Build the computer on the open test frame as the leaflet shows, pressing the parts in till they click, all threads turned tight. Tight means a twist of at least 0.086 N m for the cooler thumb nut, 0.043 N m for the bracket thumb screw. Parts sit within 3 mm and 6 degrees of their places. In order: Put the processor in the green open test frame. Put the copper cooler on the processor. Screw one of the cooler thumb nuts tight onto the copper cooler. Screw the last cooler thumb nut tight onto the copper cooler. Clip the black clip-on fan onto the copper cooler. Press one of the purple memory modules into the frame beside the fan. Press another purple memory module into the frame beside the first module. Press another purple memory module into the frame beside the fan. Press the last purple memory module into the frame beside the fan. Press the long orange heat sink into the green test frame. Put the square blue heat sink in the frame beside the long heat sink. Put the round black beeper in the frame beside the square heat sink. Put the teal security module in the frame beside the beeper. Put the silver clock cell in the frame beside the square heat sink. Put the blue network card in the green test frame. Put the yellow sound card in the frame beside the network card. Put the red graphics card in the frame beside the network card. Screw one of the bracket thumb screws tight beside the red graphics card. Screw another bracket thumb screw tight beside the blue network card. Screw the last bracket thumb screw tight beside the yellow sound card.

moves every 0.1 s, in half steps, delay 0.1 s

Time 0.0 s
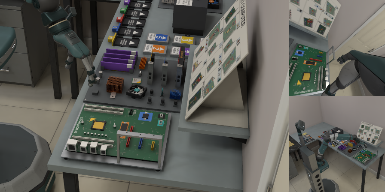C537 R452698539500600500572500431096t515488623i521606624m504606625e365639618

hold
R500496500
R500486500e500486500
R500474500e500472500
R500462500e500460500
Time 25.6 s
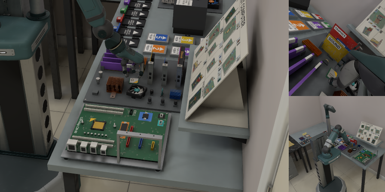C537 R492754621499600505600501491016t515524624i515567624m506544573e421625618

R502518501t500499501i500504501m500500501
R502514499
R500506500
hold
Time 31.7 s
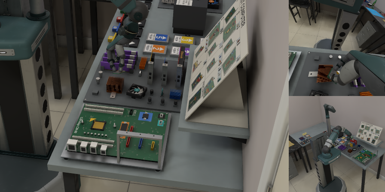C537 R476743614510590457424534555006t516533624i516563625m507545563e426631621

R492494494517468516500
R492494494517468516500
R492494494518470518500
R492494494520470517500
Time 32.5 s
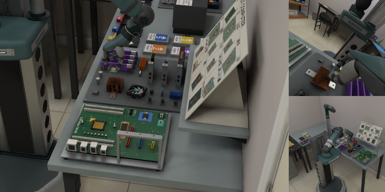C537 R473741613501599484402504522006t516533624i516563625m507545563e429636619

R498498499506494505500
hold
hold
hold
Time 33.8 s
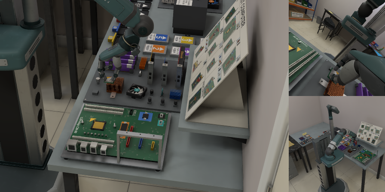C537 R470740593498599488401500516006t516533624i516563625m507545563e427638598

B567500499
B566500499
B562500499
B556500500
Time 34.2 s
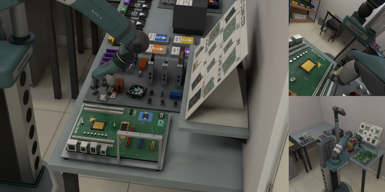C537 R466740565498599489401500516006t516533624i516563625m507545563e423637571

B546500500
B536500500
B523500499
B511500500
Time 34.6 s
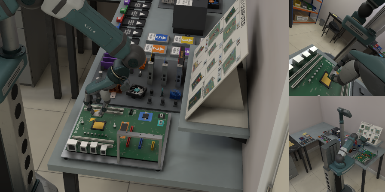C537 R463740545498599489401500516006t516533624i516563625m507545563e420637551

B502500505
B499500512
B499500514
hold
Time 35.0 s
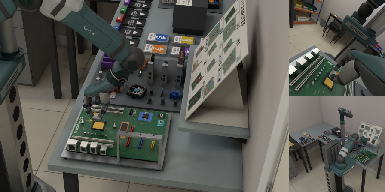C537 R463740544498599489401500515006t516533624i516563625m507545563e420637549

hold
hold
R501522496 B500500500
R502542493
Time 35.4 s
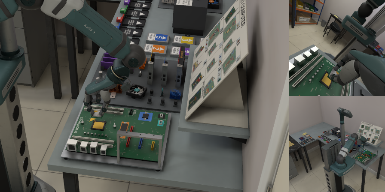C537 R463740546498599489401500514006t516533624i516563625m507545563e420637550

R502548493502500501500
R501536498
R498518501
R498506501
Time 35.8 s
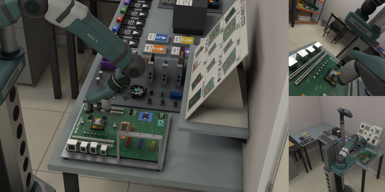C537 R463749545497599489401499513006t516533624i516563625m507545563e423643550

hold
hold
R500504500499500498500
R501508502499502498500
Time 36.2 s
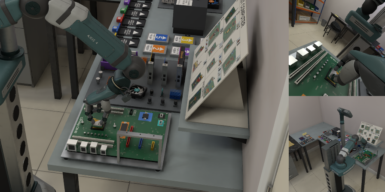C537 R463750545498599489401499514006t516533624i516563625m507545563e423644550

R500512500
R500512500
R500508500500500500500
hold
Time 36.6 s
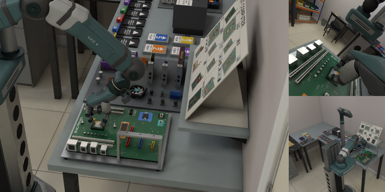C537 R463752545498599489401500514006t516533624i516563625m507545563e423645550

hold
R498502501t500504499i500496499m500500501
R498500501t500498500i500501500m500499505
Rt499492500i499506500m500499506
R500496500t499490501i499507501m500499509
R501484498497504497500t499490501
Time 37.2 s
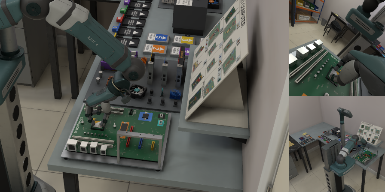C537 R463752545498599489401500514011t515529624i515567625m507543568e423645550

R505472495492510494500t500495500m500500505
R508472490487520491500t500499500i500501500
R509480487482526488500
R513486486481530484500
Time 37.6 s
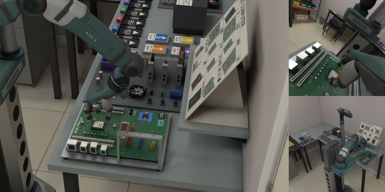C537 R464747543502598482403506524019t515522624i515571626m507543574e421640549

R513488486481532484500
R513486486482532486500
R513488486484532486500
R513488486484534486500
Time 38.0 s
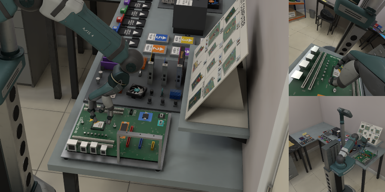C537 R467744540506595469412520543019t515523625i515571626m507543574e419636548

R513486486484534486500
R513488486486534485500
R513488486488534485500
R512486484488534485500
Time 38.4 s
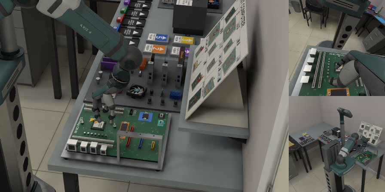C537 R470742537507590458425533558019t515523625i515571626m507543574e418634547

R512486484488534485500
R514488484490536486500
R515488486490536486500
R515488486490534486500
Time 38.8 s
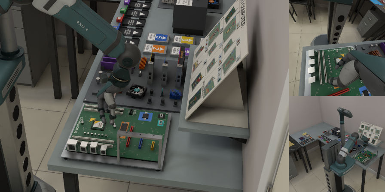C537 R473739533504585448449547572019t515523625i515571626m507543574e416631545

R515488486492534486500
R514488484492536486500
R514486484492536486500
R514486484494536485500
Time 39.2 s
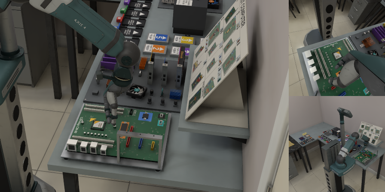C537 R476737530499582443470554578019t515523625i515571626m507543574e415629544

R515488486494536485500
R515488486496536485500
R514486484496536486500
R514486482496536486500
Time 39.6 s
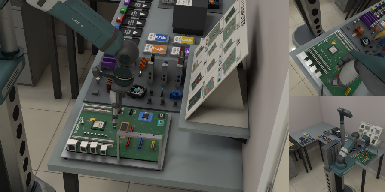C537 R479734527492580440497560580019t515523625i515571626m507543574e413627542

R514488482498536486500
R514488484498536484500
R514486484498538484500
R514486484500538485500
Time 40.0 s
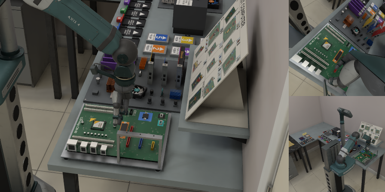C537 R481731524485580442524560576019t515523625i515571626m507543574e411625540

R514486484500536485500
R514486484500536485500
R512486482502536485500
R512486482502536485500
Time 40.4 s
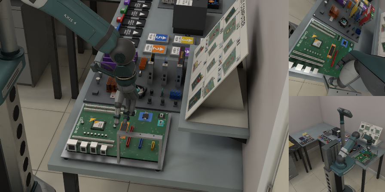C537 R485728520477583448553555565019t515523625i515571626m507543574e409622538

R514486482502536485500
R514486482504536484500
R514486482504536484500
R512486482506536482500
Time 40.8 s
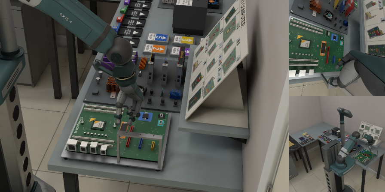C537 R487726517474586456571548552019t515523625i515571626m507543574e408621537

R511486480506534482500
R511486480506534484500
R514486482508534483500
R512486482508536483500
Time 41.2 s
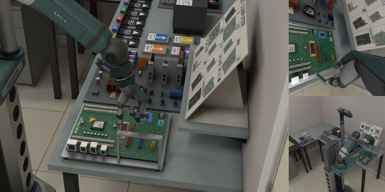C537 R490723514475591466587537533019t515523625i515571626m507543574e405619535

R509486481508534483500
R511486480510534483500
R511486480509534481500
R511486480509534481500
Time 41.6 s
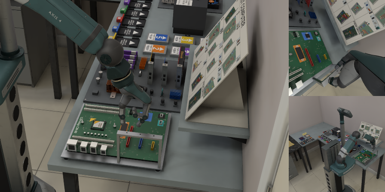C537 R493720510480596479597523509019t515523625i515571626m507543574e403617534

R509486481511532480500
R509486481511532480500
R509486481512532482500
R509488481512530482500
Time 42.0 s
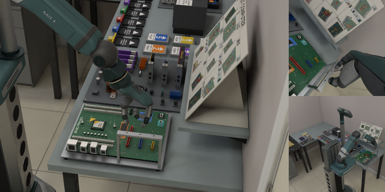C537 R495718507488599489599511490019t515523625i515571626m507543574e401615533

R508490483511526485500
R505492488507518488500
R504494493506512490500
R503496495503508495500
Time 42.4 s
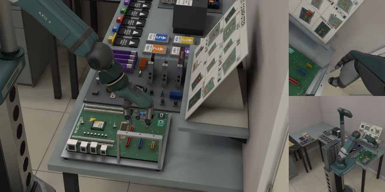C537 R497716504499600499596501471019t515523625i515571626m507543574e399614532

hold
R500500500500500500500
hold
hold
hold
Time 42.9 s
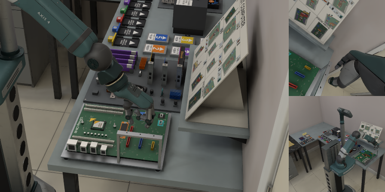C537 R498716504500600500595500469019t515523625i515571626m507543574e399614531

Rt500499500i500502500
Rt500492501i501510501m499501511
Rt500480501i503521501m498511532
Rt500471499i506528499m498539546
Rt501473497i506521498m500557537
Ri506514498m502545517
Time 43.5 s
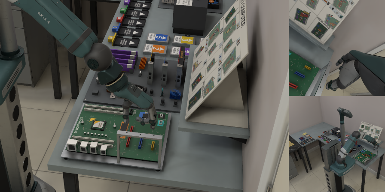C537 R498716504500600500595500469054t515504626i518592627m505555608e399614532

Rm502528503
Rm501512500
hold
B502500500
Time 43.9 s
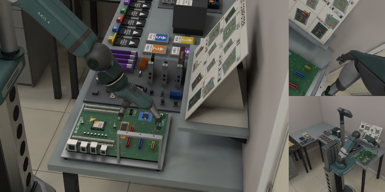C537 R498716504500600500595500469096t515488623i524606624m506605626e399614532

B511500500
B525500500
B541500500
B552500500
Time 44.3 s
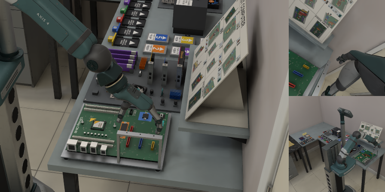C537 R497715500500600500595500469096t516488623i524606624m506606626e399614527

B558500500
B558500500
B553500500
B543500501
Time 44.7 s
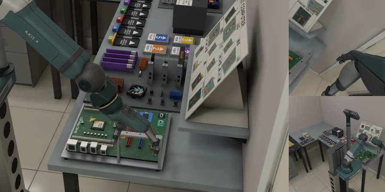C537 R495716476500600500595500469096t516488623i524606624m506606626e396614505

B529500501
B513500501
B504500503
B504500508
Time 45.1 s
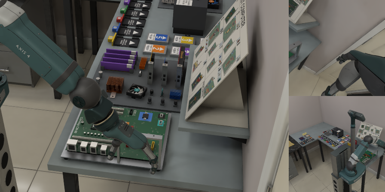C537 R493716463500600500595500469096t516488623i524606624m506606626e395614491

B509500515
B514500522
B518501528
B521501535
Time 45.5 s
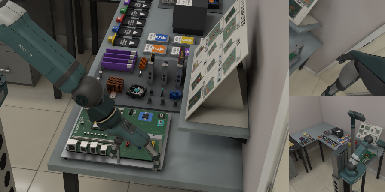C537 R495716466500600500596500473096t516488623i524606624m506606626e395614490

R500500502 B525501540
B529501545
B533502551
B536502557
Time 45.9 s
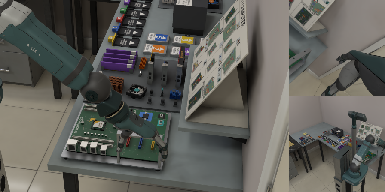C537 R500716474500600500599500484096t516488623i524606624m506606626e398614487

B539502561
B542502565
R500500500 B544503570
B547503574
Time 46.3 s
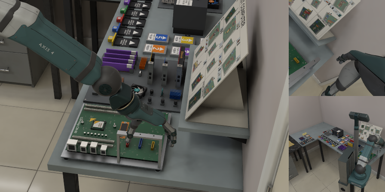C537 R506716486500600500600500501096t516488623i524606624m506606626e404614481

B549504577
R500500500 B551504579
B552504583
B554504584
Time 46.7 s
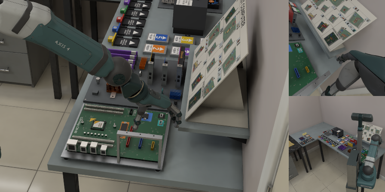C537 R510716506500600500596500526096t516488623i524606624m506606626e414614475

B555505586
B556505588
B556505588
B556505587
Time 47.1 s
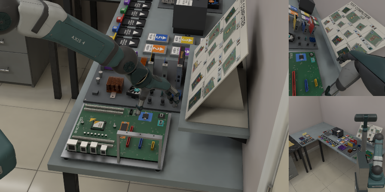C537 R510716524500600500588500547096t516488623i524606624m506606626e421614472

B557505588
B556505587
B556505587
B554505586
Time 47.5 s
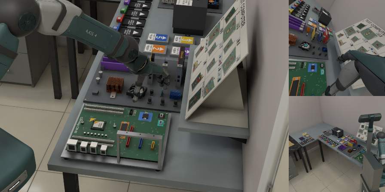C537 R504716546500600500571500570096t516488623i524606624m506606626e435614471

B553505583
B551505580
B550505577
B548504573
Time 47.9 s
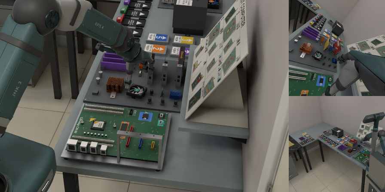C537 R495716561500600500554500584096t516488623i524606624m506606626e443614473

B545504568
B542504565
B539503561
B537503553
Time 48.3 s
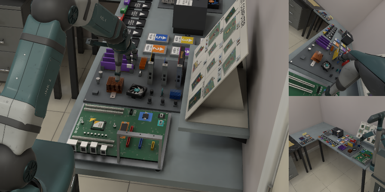C537 R483716573500600500535500594096t516488623i524606624m506606626e451614476

R502498499 B534503548
B530502543
R500500500 B526502536
R500500498 B522502530
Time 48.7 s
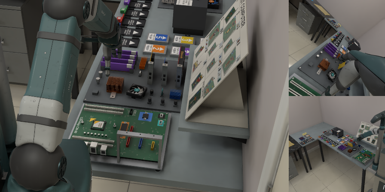C537 R472715582500600500518500598096t516488623i524606624m506606626e458614481

B519501526
B515501519
R500500500 B511501514
R502500500 B507501509
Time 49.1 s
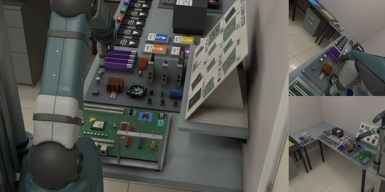C537 R468715584500600500511500599096t516488623i524606624m506606626e460614482

B503501504
hold
hold
hold
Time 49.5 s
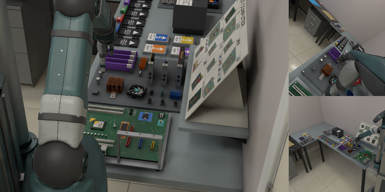C537 R468716585500600500510500599096t516488623i524606624m506606626e461614483

R505518512t500506501i500495501m500497499 B500500500
R507538526t500511501i500491501m500488499
R512560542500502500500m500489500
R514572549t499506500i500494500m500494500
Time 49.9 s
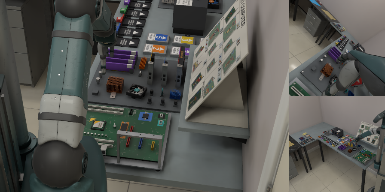C537 R469721588500600500510500599088t516496624i524599625m506598625e462620488

R516578553500502500500t499505501i500498501
R516576551t500501500i500497500m500499500
R514568545502502500500i500498500
R512556538t500499500
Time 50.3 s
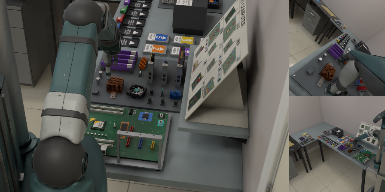C537 R472734598500600499511501599079t515501624i524595626m506595625e464631497

R509540528502502500500
R507526518
R502512508
hold
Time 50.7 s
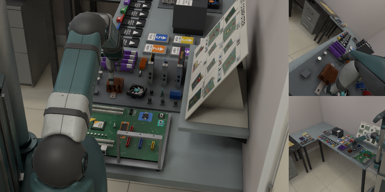C537 R474744604500600499513501599079t515499624i524593625m506594625e465642502

R500500500
hold
R500502502
R502514510
R507526516
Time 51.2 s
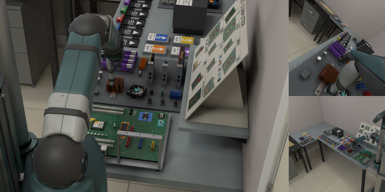C537 R474744605500600500513500599079t515499624i524593625m506594625e465643503

R507534514
R502534506
R500530500
R500524498
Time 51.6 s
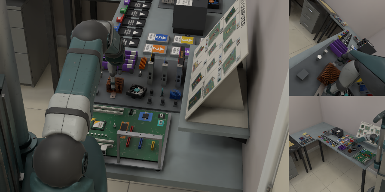C537 R475751607500600500513500599079t515499624i524593625m506594625e466649505

hold
R500504500
hold
hold
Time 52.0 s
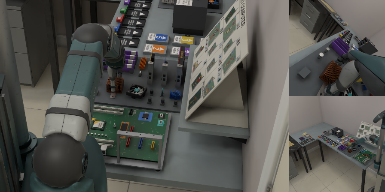C537 R475754607500600500513500599079t515499624i524593625m506594625e466651506

Rt500505500i500496500m500495500
hold
Rt500505500i500495500m500495500
Rt500505500i500495500m500495500
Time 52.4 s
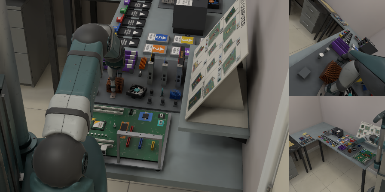C537 R475754607500600500513500599071t515503624i524590625m506590625e466651506

Rt500505500i500495500m500495500
Rt500505500i500495500m500495500
Rt500505500i500495500m500495500
Rt500505500i500495500m500495500
